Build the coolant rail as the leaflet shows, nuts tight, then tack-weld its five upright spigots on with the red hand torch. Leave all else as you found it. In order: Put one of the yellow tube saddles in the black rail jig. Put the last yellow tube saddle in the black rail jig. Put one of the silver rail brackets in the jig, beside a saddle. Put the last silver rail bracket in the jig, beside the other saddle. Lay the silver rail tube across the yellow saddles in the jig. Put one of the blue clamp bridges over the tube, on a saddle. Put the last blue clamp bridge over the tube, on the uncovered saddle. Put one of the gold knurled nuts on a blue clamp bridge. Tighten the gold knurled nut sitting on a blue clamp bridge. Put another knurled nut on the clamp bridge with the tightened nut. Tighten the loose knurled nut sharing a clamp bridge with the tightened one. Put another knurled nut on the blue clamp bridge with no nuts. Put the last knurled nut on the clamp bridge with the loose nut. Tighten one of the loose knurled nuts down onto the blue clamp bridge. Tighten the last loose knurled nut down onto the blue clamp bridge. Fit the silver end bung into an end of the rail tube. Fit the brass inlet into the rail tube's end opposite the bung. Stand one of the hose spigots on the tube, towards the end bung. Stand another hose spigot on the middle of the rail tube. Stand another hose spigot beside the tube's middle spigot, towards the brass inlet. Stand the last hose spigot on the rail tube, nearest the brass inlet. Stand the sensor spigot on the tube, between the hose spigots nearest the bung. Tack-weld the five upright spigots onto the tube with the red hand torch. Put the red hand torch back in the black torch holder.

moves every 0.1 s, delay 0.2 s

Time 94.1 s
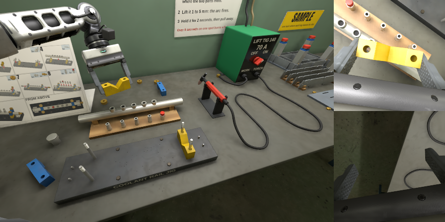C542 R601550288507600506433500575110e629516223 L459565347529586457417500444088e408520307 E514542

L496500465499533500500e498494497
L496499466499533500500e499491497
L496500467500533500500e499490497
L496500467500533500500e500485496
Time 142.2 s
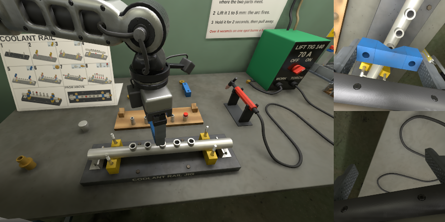C542 R601549288507600507433500575110e628516223 L497566307499600499531500405088e422504310 E514542

L558501501501511499500e556501504
L550503501500509499500e547504501
L532508501500506499500
L516512502
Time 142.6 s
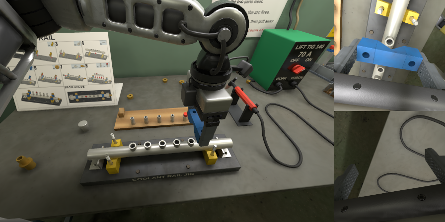C542 R601549288507600506433500575110e628516223 L522567307499600500514500401088e449503315 E514543

L506509502500501499500
hold
hold
hold
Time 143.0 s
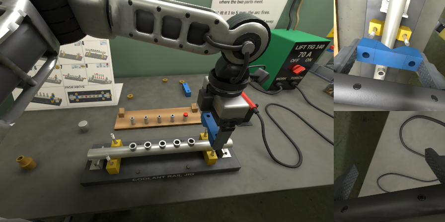C542 R601550288507600506433500575110e628516223 L529570307500600499510499401088e458506315 E514542

L501501501
L502503501
L503505500
L503505500
L503504501
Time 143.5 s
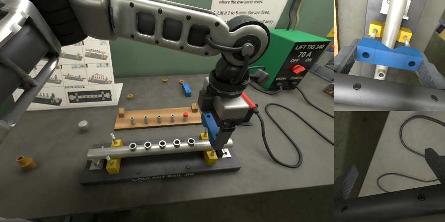C542 R601550288507600507433500575110e628516223 L530571308500600500510500401088e458506315 E514542

L503504501
L502505500
L501504500
L500504500
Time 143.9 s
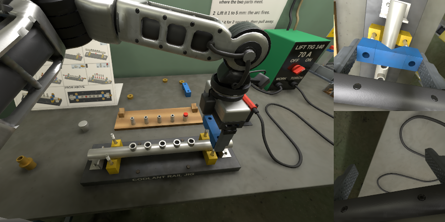C542 R601550288507600507433500575110e628516223 L531573308500600500510500401088e460507315 E514542

L500504500
L500504500
L500504500
L500503500
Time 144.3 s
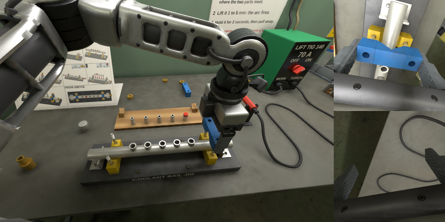C542 R601550288507600507433500575110e628516223 L531576308500600500510500401088e460508316 E514542

hold
hold
L500500500
L500506500
L500512500
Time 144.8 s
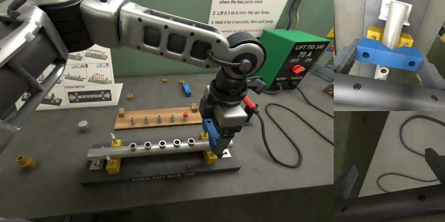C542 R601550288507600507433500575110e628516223 L531577308500600500510500401088e460509316 E514542

L500514500
L500515500501500500500
L500518500
L500520500
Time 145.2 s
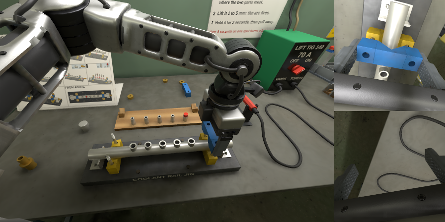C542 R601550288507600507433500575110e629516224 L531579308501600498510498401088e461511317 E514542

L500521500
L501506500
hold
hold
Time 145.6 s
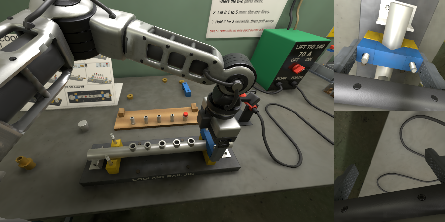C543 R601550288507600506433500575110e628516223 L531585308500600500510500400088e461513317 E514543

L500499500
hold
L500499500500500500511
hold
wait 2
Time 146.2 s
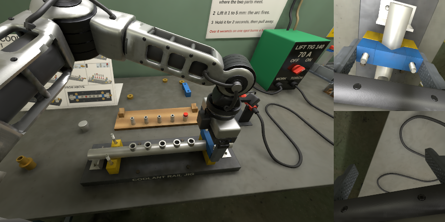C542 R601550288507600507433500575110e628516223 L531585308500600500510500400088e461513317 E514542

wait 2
R505500503500504500488 L500492500
R511500506500510501500 L498483501500501500500
R519500509500516501500 L488477503500505500500
R526500513500521501500 L475475505500510501500
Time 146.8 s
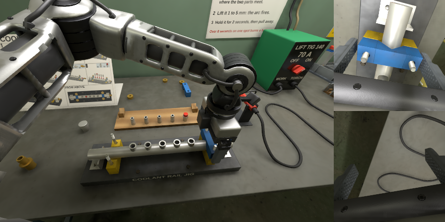C542 R602550289507600506435500576099e629516223 L531584308500600500510500400099e461512317 E514542

R530500516500525502500 L461478509501516501500
R532500517500527502500 L451482511501521501500
R530500516500526501500 L447484512501522502500e448495495
R526500514500522501500 L446485512500522503500e448496491
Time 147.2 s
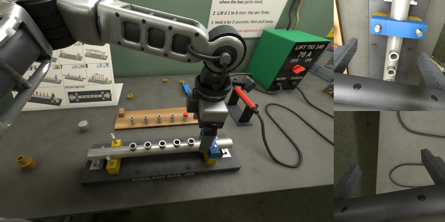C542 R611550293506600504457499590098e628516226 L523574310500600501499501400099e449508317 E514542

R520500510501516501500 L446485512500522503500
R513500506501511500500 L446485513501523502500
R506500503 L446484513501523502500
R502500501500501500500 L445484512501522503500
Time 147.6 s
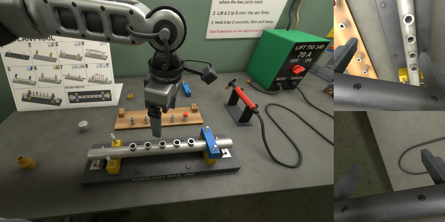C542 R624550300504600502494498600098e627515230 L497567315498600503462502408099e426507313 E514542

L446484512501522503500
L446484513501522502500e459509471
L446485513501523502500e462510469
L447485512501522502500
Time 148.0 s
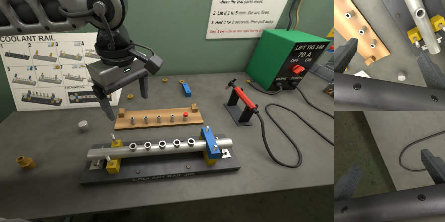C542 R626550301504600502499498600098e627515231 L476560320497600506436502424099e404511303 E514542

L452486512501520502500
L458488511501517503500
L469492508500512502500
L481494505500508501500
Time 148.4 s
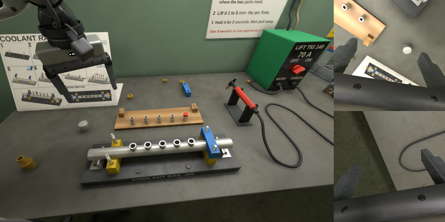C542 R626550301504600502499498600098e627515231 L450552326498600509412502453099e389517289 E514542

L491497502
L497499501500501501500
hold
hold
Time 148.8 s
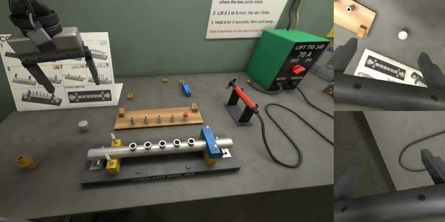C542 R626550301505600502499498600098e627515231 L440550328497600509406501465099e386519285 E514542

hold
B500500505
B500500515
B500500526
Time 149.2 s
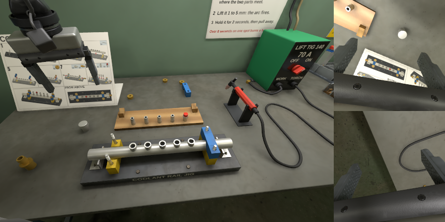C542 R626550301505600502499498600098e627515231 L440550328497600509406500465099e386519285 E514542

R499500501 L499501500 B500500536
R499500501 L499500499 B500500545
L499500499 B500500553
B500500560
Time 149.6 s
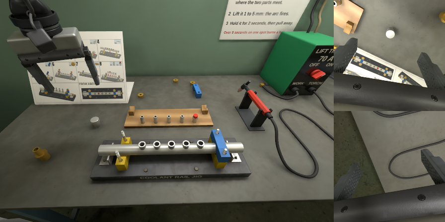C542 R626550301504600502499498600098e627515231 L440550328497599509406500465099e386519285 E514542

B500500567
R499500501 B500500572
L499500500 B500500574
B500500576
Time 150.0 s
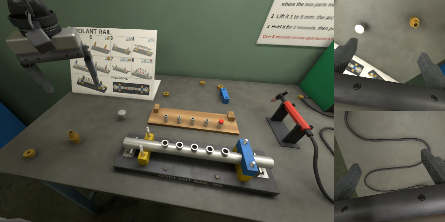C542 R626550301504600502499498600098e628515227 L440550328497599509406500465099e387519288 E514543

L500500500500499500500 B500500577
B500500576
B500500574
B500500570
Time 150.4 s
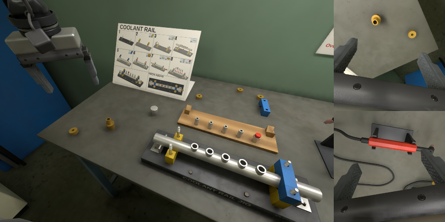C542 R625550301504600502499498600098e627515227 L440550328497600509406500465099e387519288 E514543

B500500564
B500500557
B500500550
R501500499 B500500542
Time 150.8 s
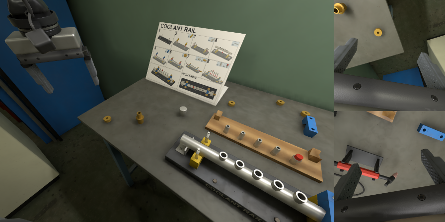C542 R625550301505600502499498600098e627515228 L440550328497600509406500465099e387519287 E514543

L501500500 B500500532
B500500522
L501500500500501500500 B500500511
R501500499 L501500501
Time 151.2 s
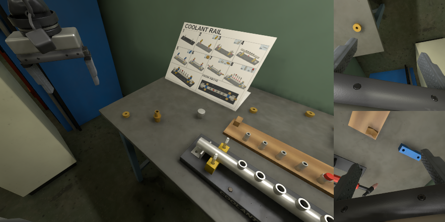C542 R626550301505600502499498600098e627515230 L440550328497600509406500465099e386519286 E514542

hold
hold
hold
E498500
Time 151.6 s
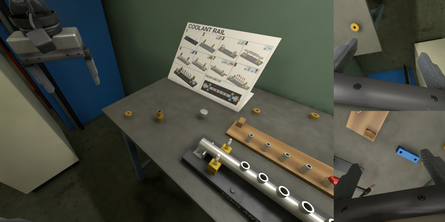C542 R626550301505600502499498600098e627515231 L440550328497600509406500465099e386519285 E514542

E482500
E454501
E420502
E391503
E376503
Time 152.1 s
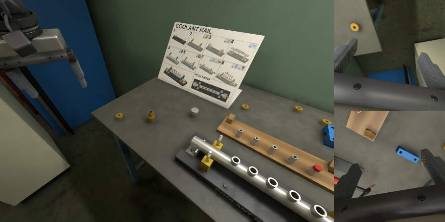C543 R617550315504600503488498599098e626515245 L430550321496600509411500455099e380519271 E508543

E376504
E393503
E424502
hold
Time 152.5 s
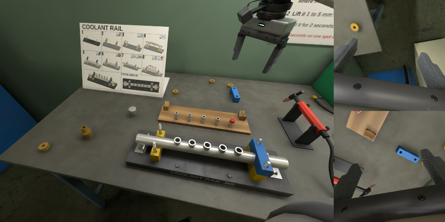C543 R559549361502600504440498580098e602515306 L394549273492600506445500416099e376519205 E478543

hold
hold
hold
hold
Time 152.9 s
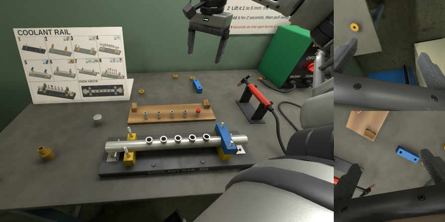C544 R532549370502600505425498566098e585515324 L387549251491600504463500407099e383519181 E466544

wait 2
R501506504500503500500
R502513510500508500500
R504522517499513500500
R506530522499517501500
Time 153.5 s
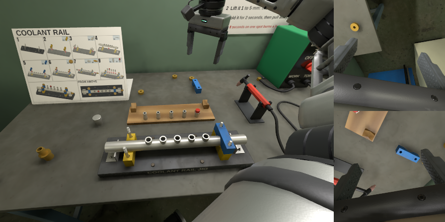C544 R532551372502600505427498569098e585515325 L387549251491600504463500407099e383519181 E466544

R507536527499520501500
R507540530499523501500
R507542531499524501500
R507542531500523501500
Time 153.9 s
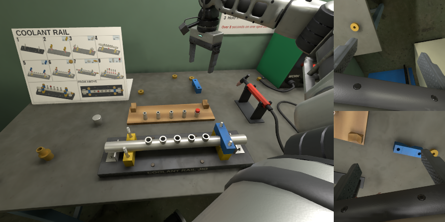C544 R534565382502600502449499586098e582518327 L387549251491599504463500407099e383519181 E466544

R506538528500521501500
R505532522500517501500
R503524514500510501500
R501516506500505500500
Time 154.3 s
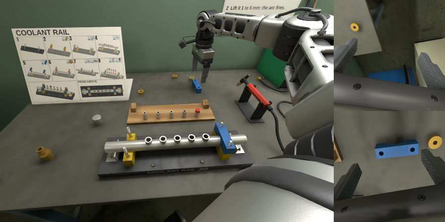C544 R537583395501600500481500598098e574523332 L387549251491599504463500407099e383519181 E466544

R500508502
R501502500501500500500
hold
hold
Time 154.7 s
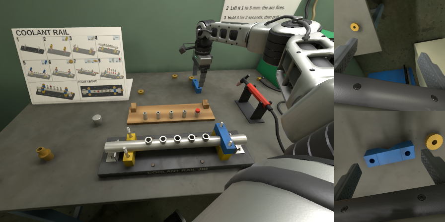C544 R538589397501600500488500599098e570526334 L387549251491600504463500407099e383519181 E466544

R500506501
R500512500
R500518500e498502500
R500520500e498504500
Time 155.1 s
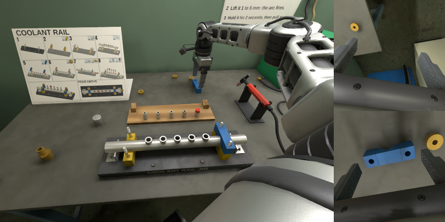C544 R538590398500600500488500599098e571527334 L387549251491600504463500407099e383519181 E466544

R500517500
R500513500
R500507500
hold
